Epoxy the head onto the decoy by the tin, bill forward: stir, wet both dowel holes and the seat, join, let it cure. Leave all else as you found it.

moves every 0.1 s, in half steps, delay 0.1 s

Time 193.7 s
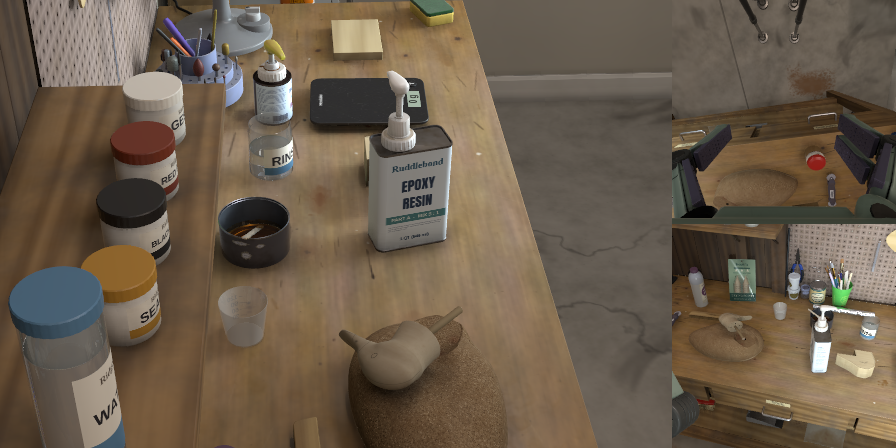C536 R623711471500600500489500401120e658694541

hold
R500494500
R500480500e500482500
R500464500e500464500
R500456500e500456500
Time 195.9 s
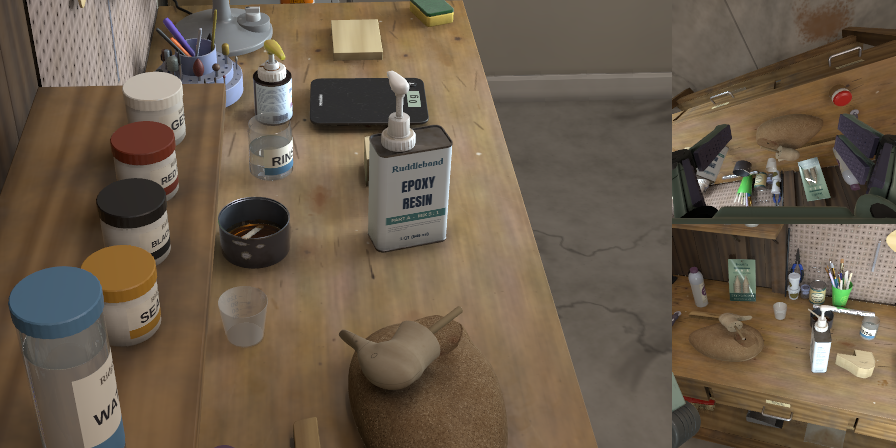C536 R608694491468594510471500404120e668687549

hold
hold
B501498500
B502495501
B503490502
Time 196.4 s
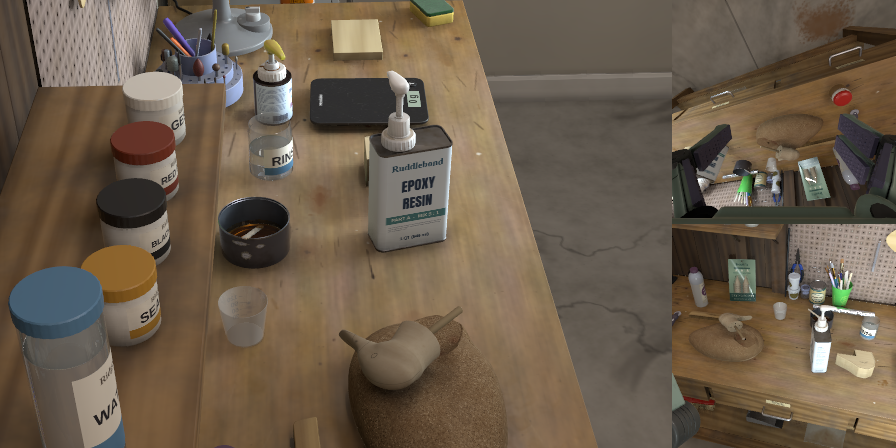C536 R608694491467594510471500404120e668687549

B504486504
B505482504
B506479505
B507475506
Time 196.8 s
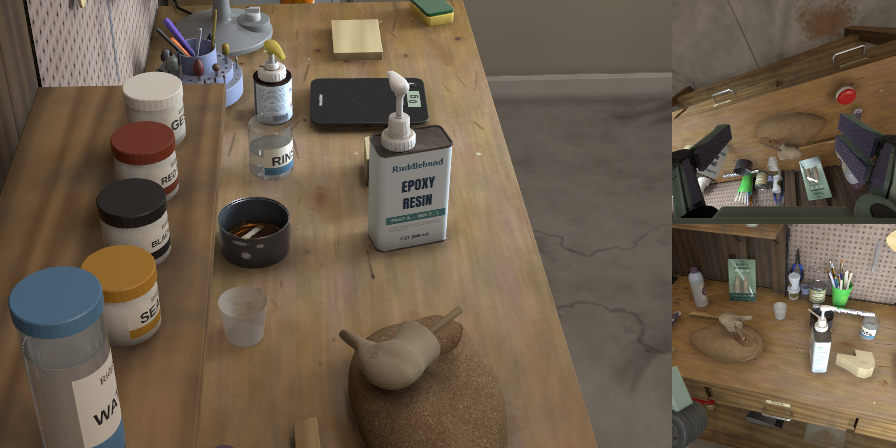C536 R606694496467594510472500404120e666687554

B508472506
B509469507
B510466508
B511463509
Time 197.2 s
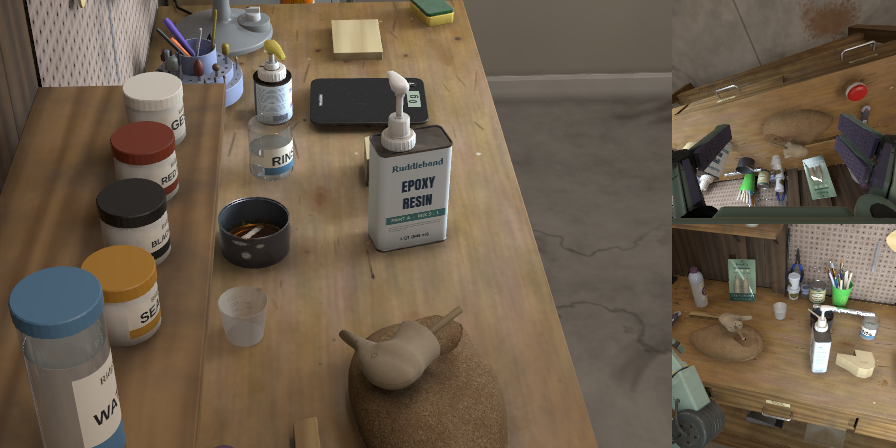C536 R604694505467594509474500404120e663687564

B512461509
B512460509
B513458510
B513456510
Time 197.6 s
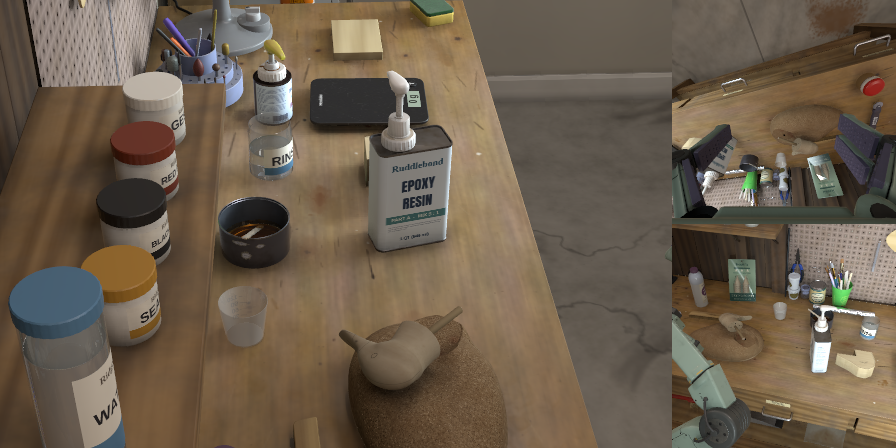C536 R600694518467594508476500403120e657687579

B514455510
B514455510
B513456510
B513455510
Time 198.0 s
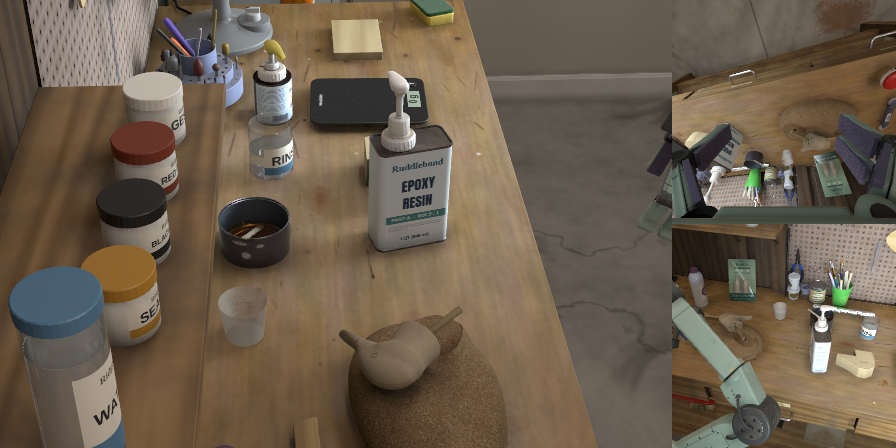C536 R595694534467594507479500402120e650687596

B513456510
B513456510
B513458510
B512460509
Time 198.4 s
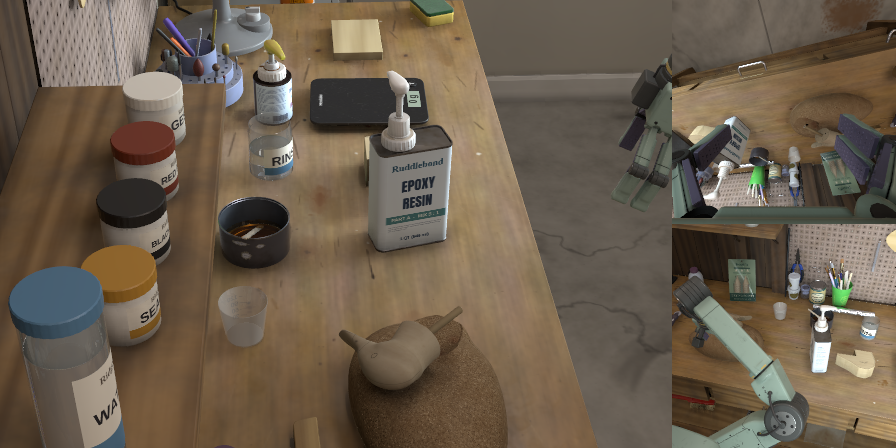C536 R590694548467594506482500402120e643687612

B512462509
B511464509
B510467508
B509470507
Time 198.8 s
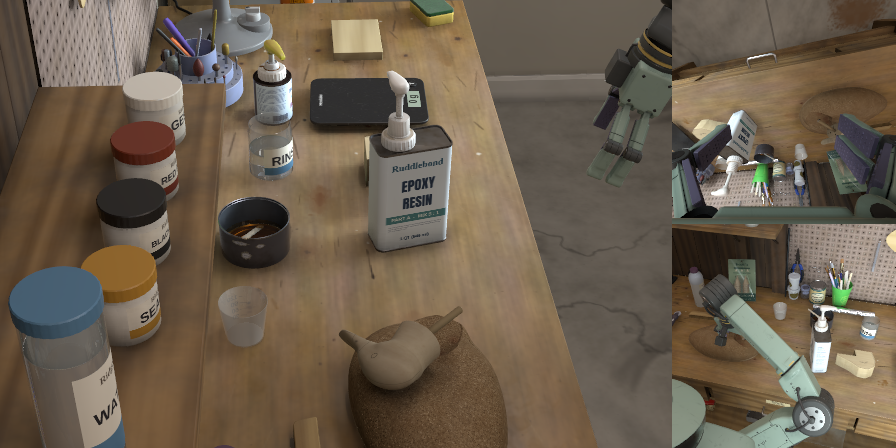C536 R584694561466594505485500401120e636687626

B508473506
B507476505
B506479504
B505484504
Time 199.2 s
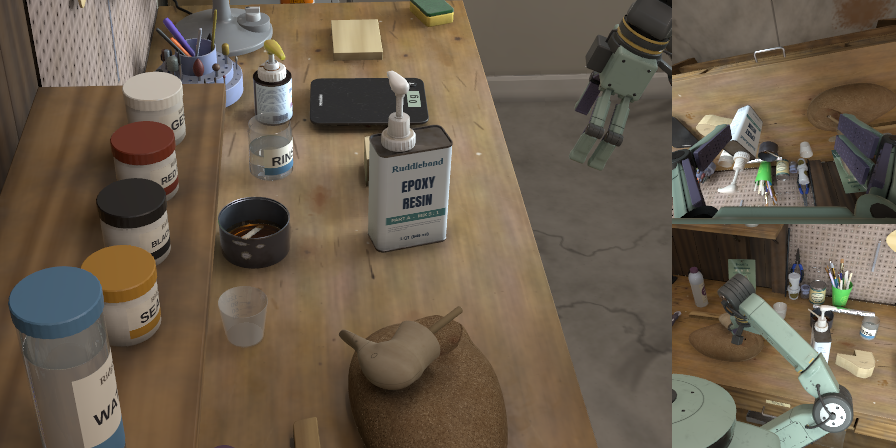C536 R580694570466594504487500401120e631687636

B504488503
B502491502
hold
hold
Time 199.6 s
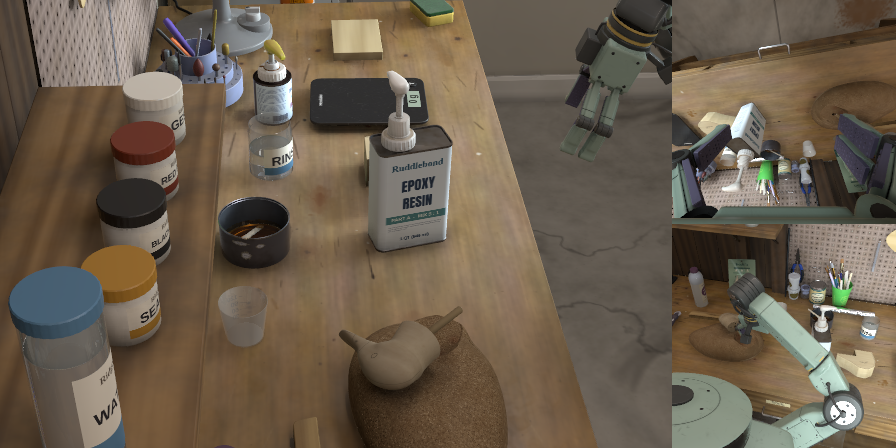C536 R578694575466594504488500401120e629687641

hold
hold
hold
hold
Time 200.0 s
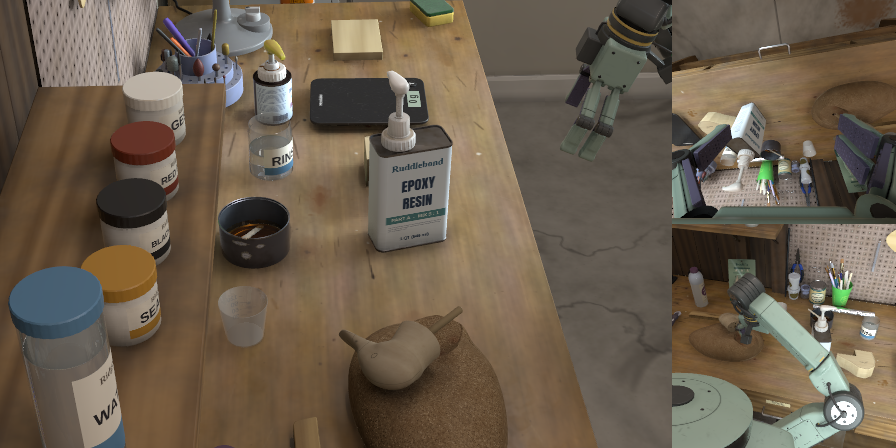C536 R579694575466594504488500401120e629687641

hold
R472520474506480492491
R444542448510460484482
R429552435512452480500
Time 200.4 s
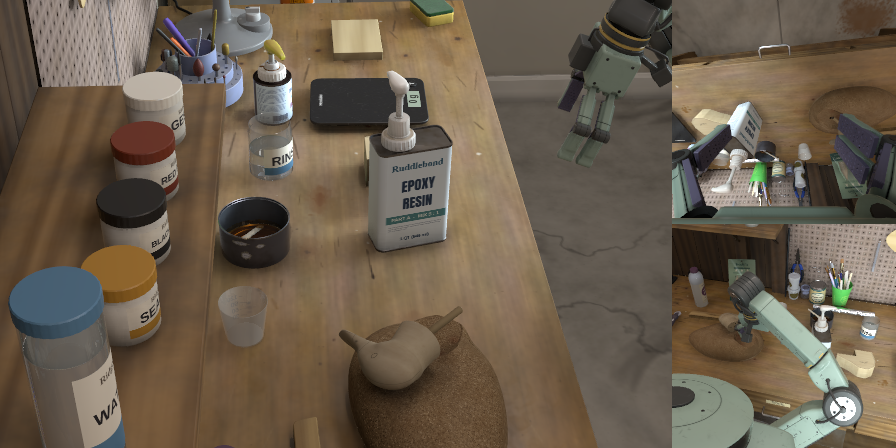C536 R575697571470595504498503400118e626687640

R431550437510452480477
R433550437508450482500
R433550437506450482484
R431550437504450482500
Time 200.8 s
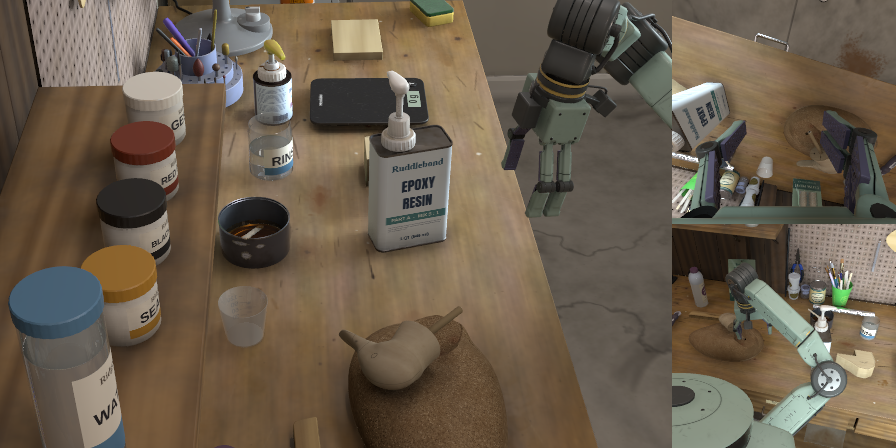C536 R560708558484599502534507406092e607691629

R429550435502448482486
R431550437500450484500
R437548441500452486500
R460530462500470492500
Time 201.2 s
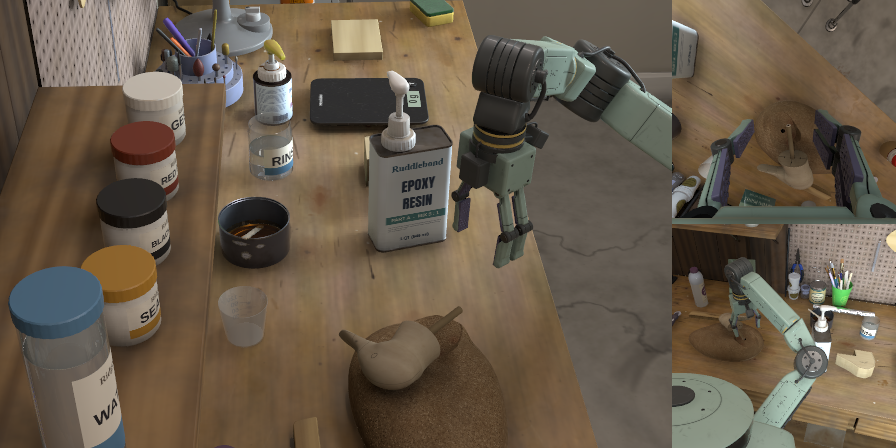C536 R546719544498600500567501425076e591698614

R486510488
hold
hold
hold
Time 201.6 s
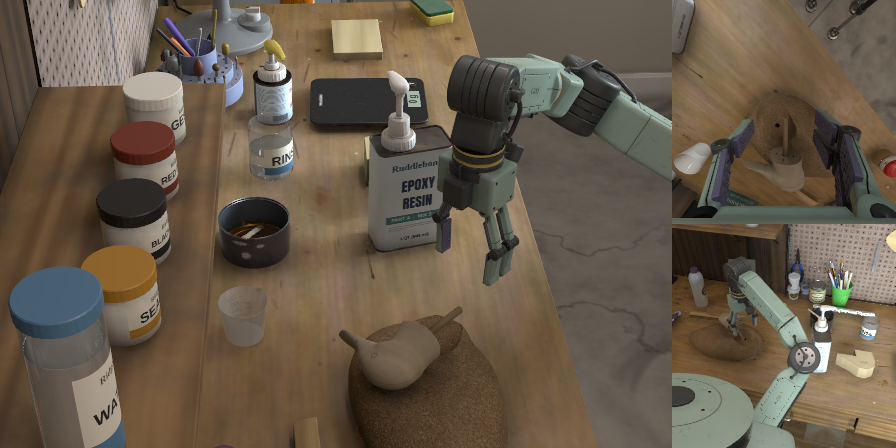C536 R543721541500600500573500431076e587701608

hold
hold
R488520484500500500485
R474540468500500500471
R468550464
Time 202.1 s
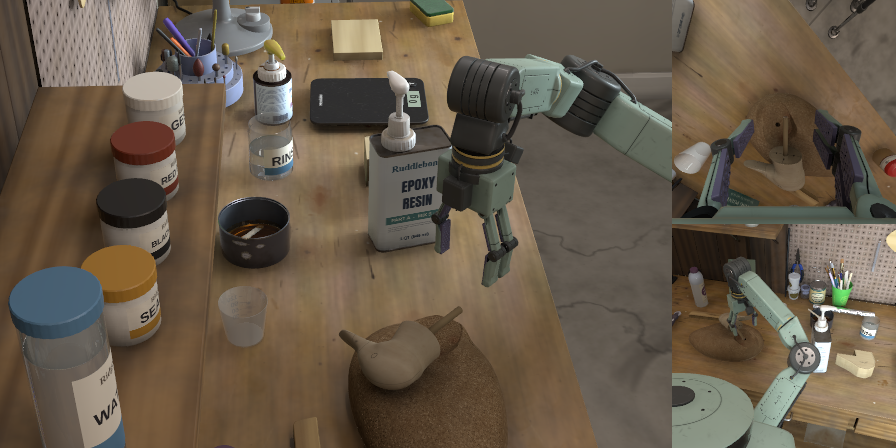C536 R542723540500600500573500431076e586702607

R472548468500500500465
R480542476
R488536484498500500472
R494534494
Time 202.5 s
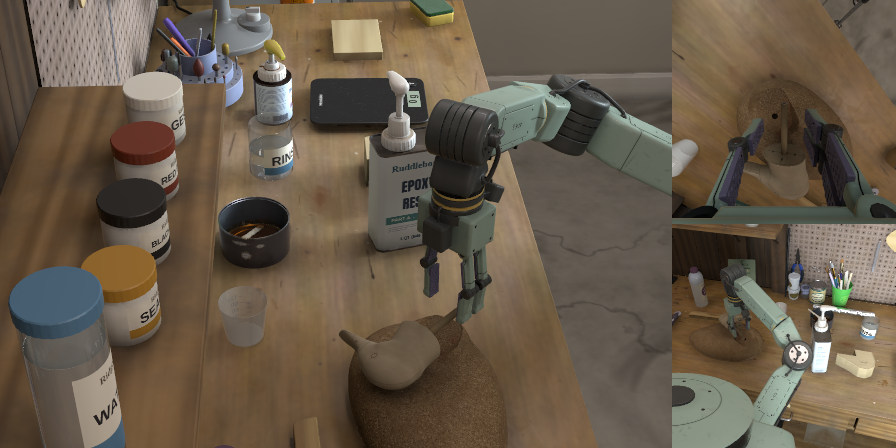C536 R536732533500600500573500431047e582706602

R498530500500500502500
R500518500
hold
hold
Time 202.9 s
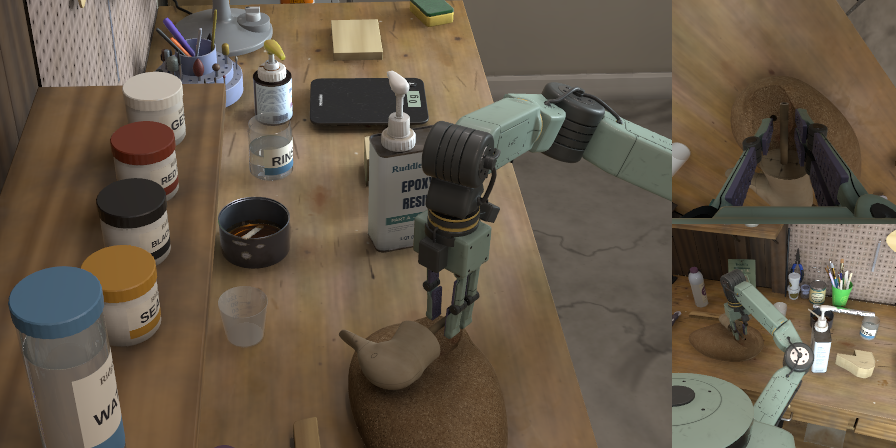C536 R535739532500600500573500431028e582709603

R500498502500500500472
hold
R500500500
hold
hold
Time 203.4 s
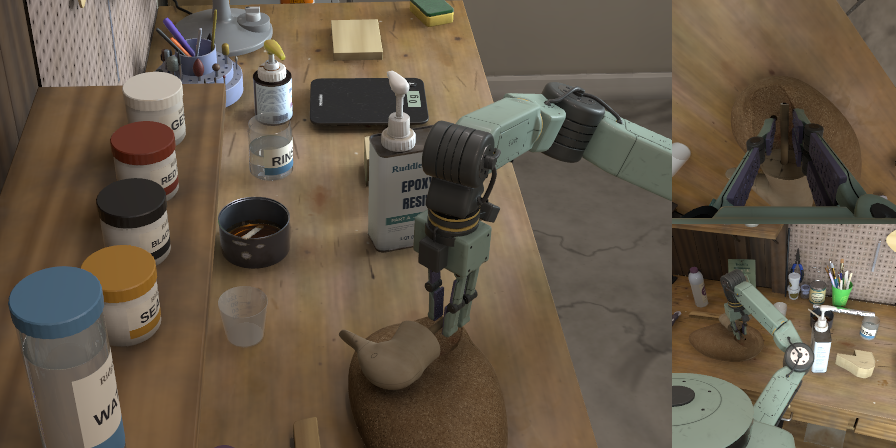C536 R535738532500600500573500431018e582709603

hold
hold
hold
hold
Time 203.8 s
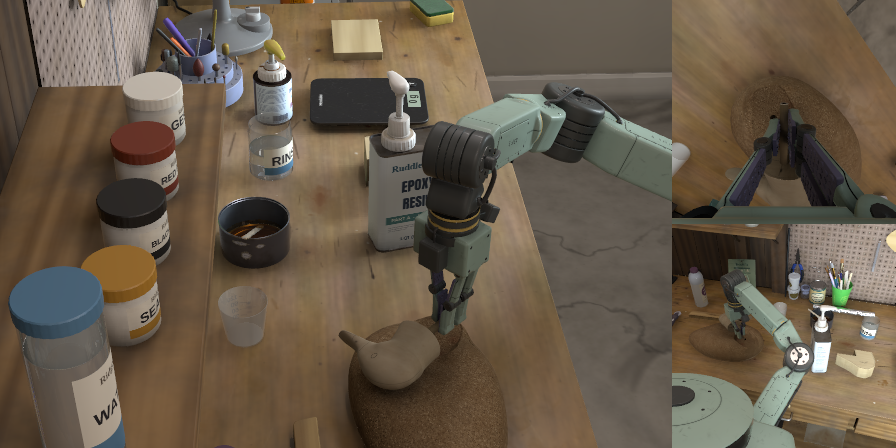C536 R535739532500600500573500431009e582709603

hold
R504498504502502496500
R508494510506502494500
R516496516
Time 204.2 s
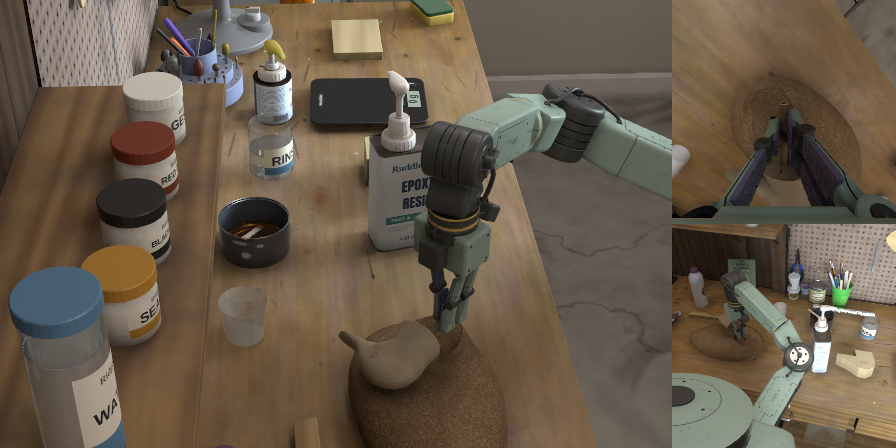C536 R536738533501600501572500431009e582709603

R522498522
R524498526e520482536
R526498528e526470536
R530498532e526480540
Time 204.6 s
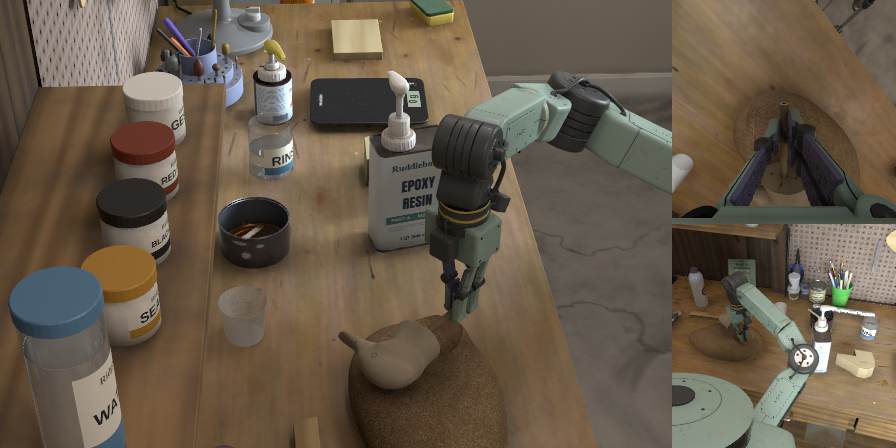C536 R540738537502600503572501431009e584707607

R536498538e526494546
R540498546500506498500
R542500556500514500500
R541502566500526500500
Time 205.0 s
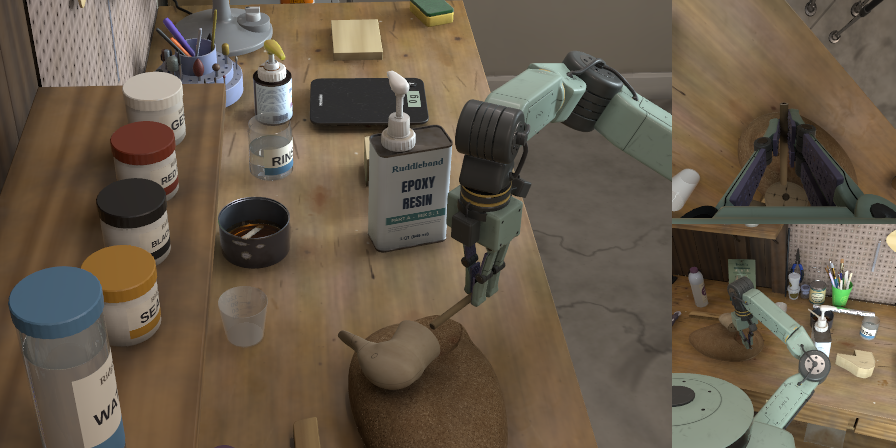C536 R548737546502600503570501428009e590704617

R539504578500536500500
R539504584500542500500
R541504582498544500500
R539504582498544500500
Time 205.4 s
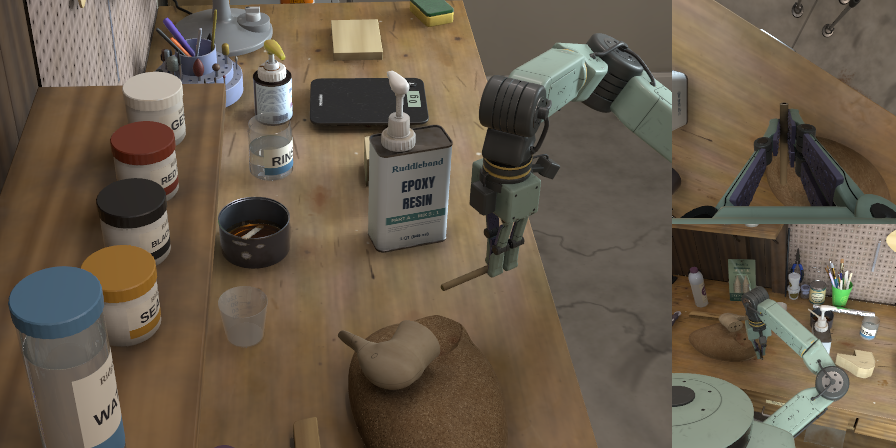C536 R557738563501600502548501412009e601705632

R539506580500542500500
R537508578500542500500e574500553
R535514574500540500500
R529528560500532500500
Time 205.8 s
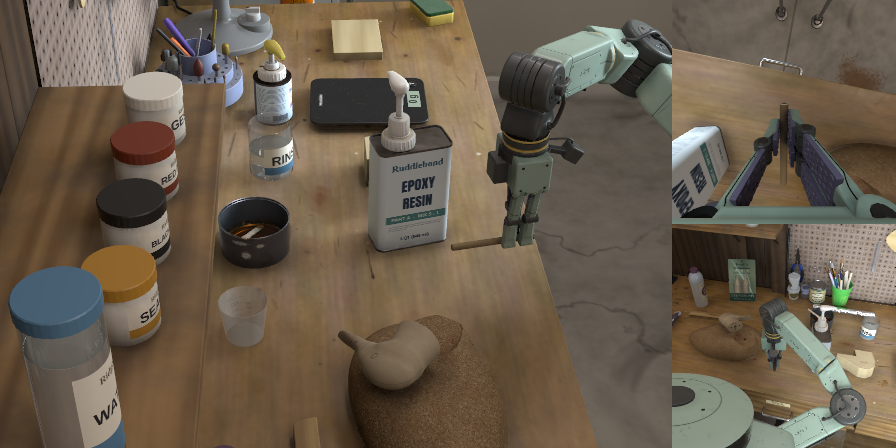C536 R565740580500600500519500402009e617706645

R520542542500522500500
R510558524500512500500e540500520
R506568512500506500500e532492512
R502570506
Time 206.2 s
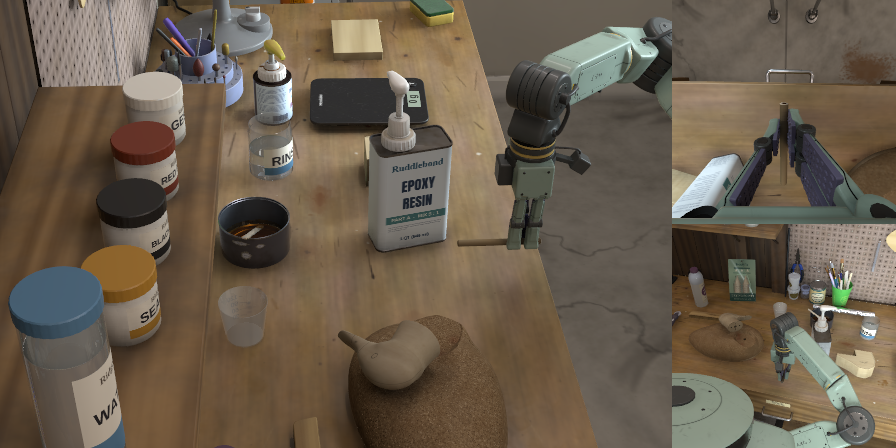C536 R568750588500600500504500400009e628708652

R500566502
R500548500
R500530498500500500521
R500514500
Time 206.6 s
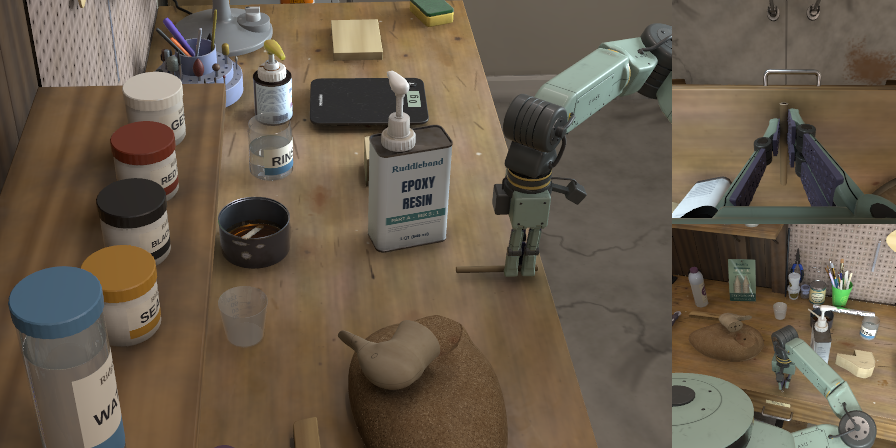C536 R569762588500600500504500400009e629712654

hold
R500500500
hold
hold
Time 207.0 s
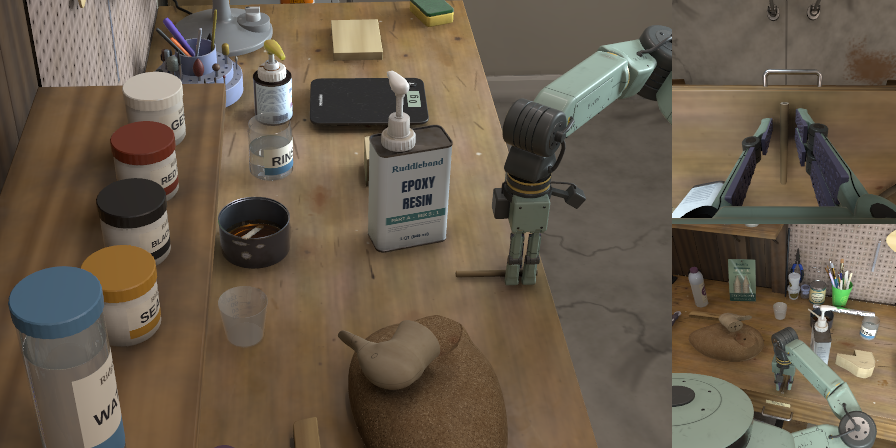C536 R569764588500600500504500400030e629713654

hold
hold
R500460500
R500418500
R500400500
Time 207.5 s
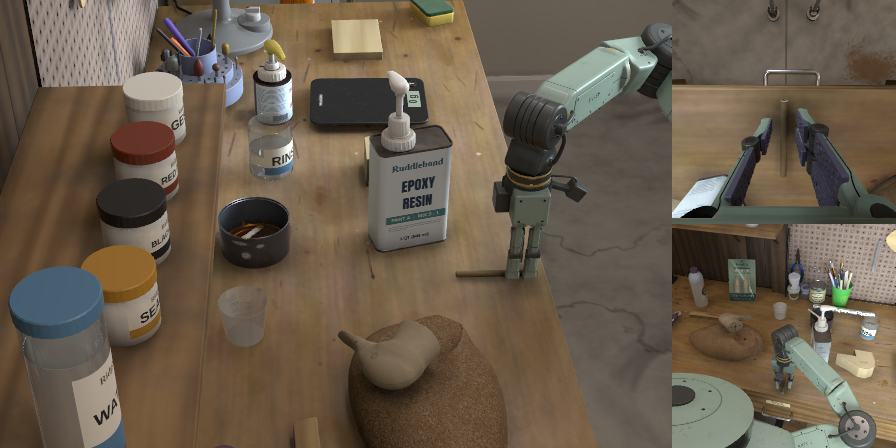C536 R569758588500600500504500400030e629712654

R500402500
R496410492e496452478
R490418482500500500508e486452472
R478432464500498500500e468458464
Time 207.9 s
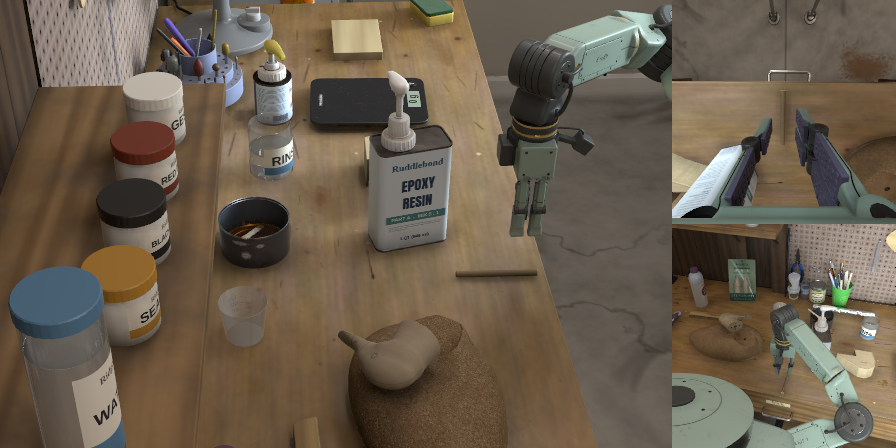C536 R568738587500600500504500400030e629702650

R468448446500496500519e450464454
R455468424500494500500e433468443
R445482410500494500519e425474433
R439490399500494500500e419478421
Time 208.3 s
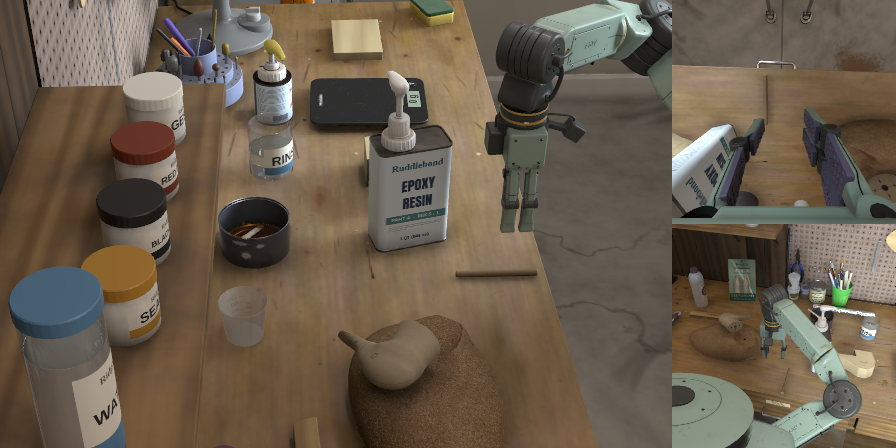C536 R560728574500600500507500400051e619694641

R437492397500494500520
R437494397500492502500e417500413
R437494395500492502517e413518407
R437498395500494502500e423518401
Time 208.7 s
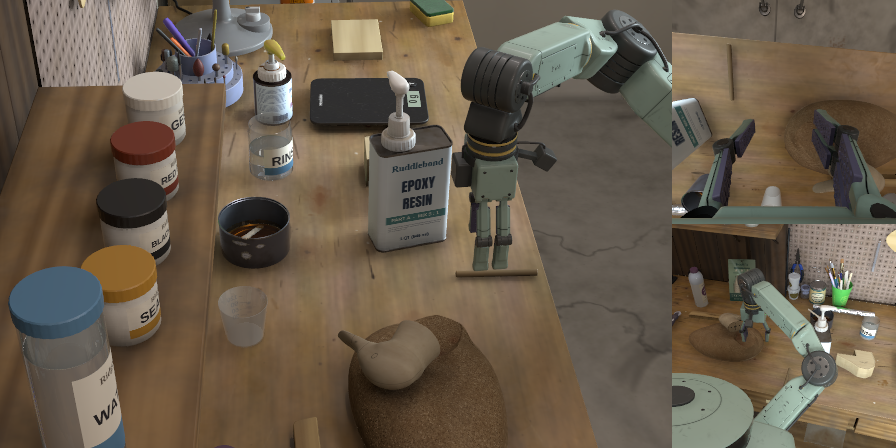C536 R547726552501600500512500401074e602691623

R435498393498494502520
R435496395498492502500
R435494393500492502517
R437496397500494502500
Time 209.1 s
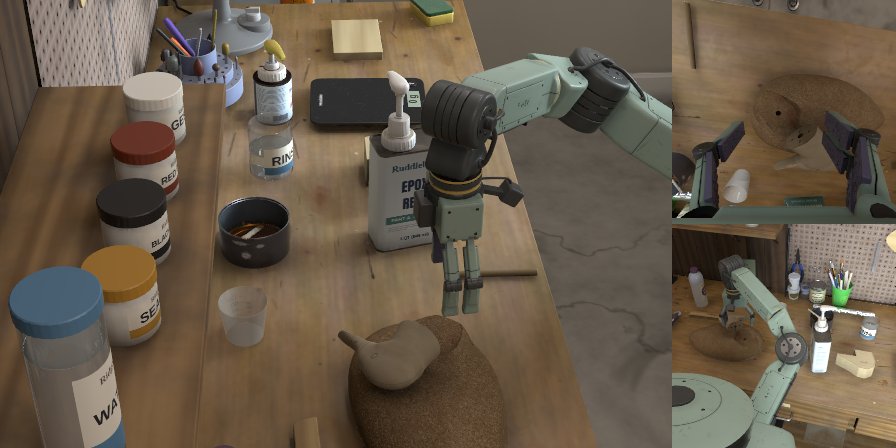C536 R534724529501600500518500402097e587694599

R441496403500494504500
R461500438500496504500
hold
hold
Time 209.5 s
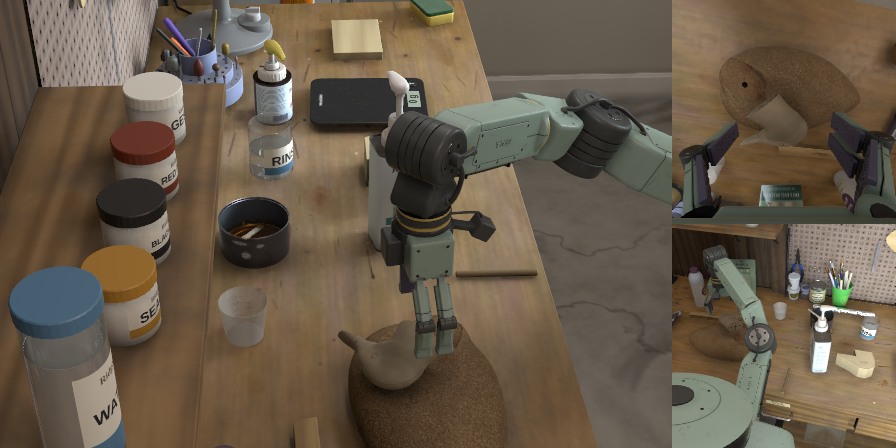C536 R524724512501600500521500402108e582695573

hold
hold
hold
hold
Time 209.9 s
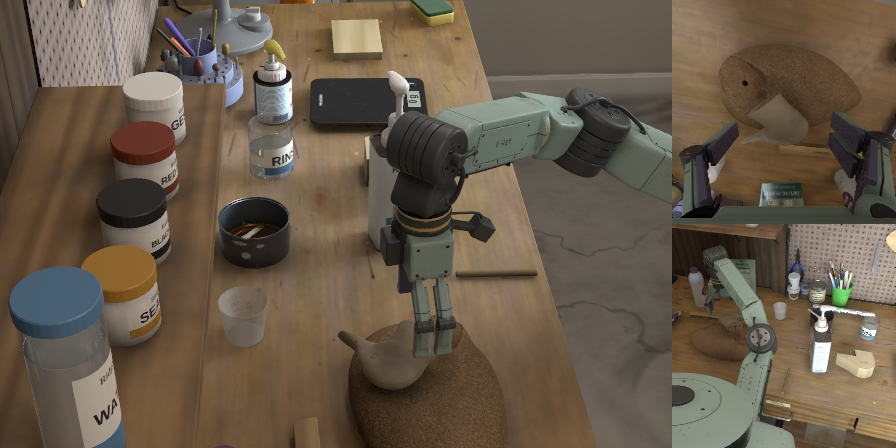C536 R524724513500600500521500402108e582695574

R474516494500498500500
R454536488500496500500
R462550490
R480554496
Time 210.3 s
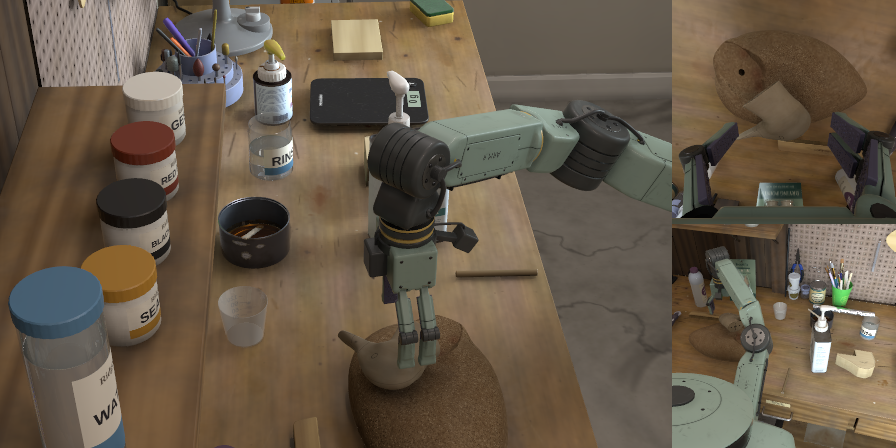C536 R518729511500600500523500403108e581698569

R494552500
R500550500
R500540498
R500530500
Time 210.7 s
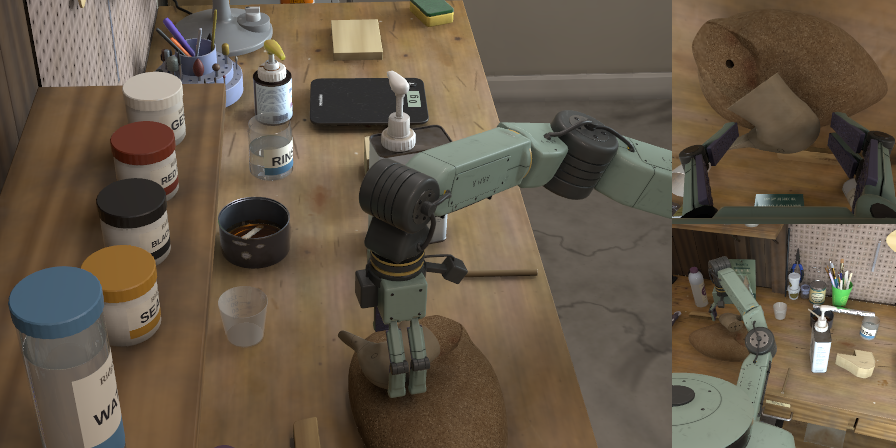C536 R517740511500600500523500403108e579703571

R500516500
hold
hold
R500500500500500500462
